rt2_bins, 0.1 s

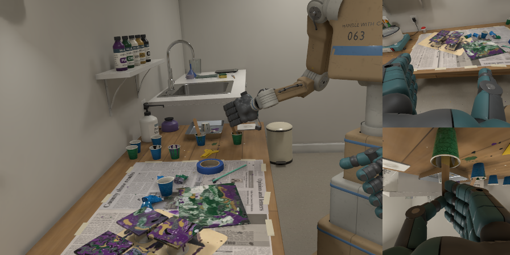R 231 -601 901, 1 -91 -42, 100 2 -2, 0, tips 0 -11 180, 43 6 183, 14 6 183, -14 6 183, -43 6 183. L 626 267 986, 68 -61 -42, -70 -71 -9, 156, tips 0 97 180, 43 -93 183, 14 -93 183, -14 -93 183, -43 -93 183. Camera 1302 610 1323, -54 -79 -28, -81 58 -9

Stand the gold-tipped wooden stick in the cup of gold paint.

0 128 128 128 128 128 128 255 128 128 128 128 128 128 128 128 128 128 128 128 128 128 128 128 128 128 128 128 128 0 128 128 128 128 128 128 128 128 128 128 128 128 128 128 128
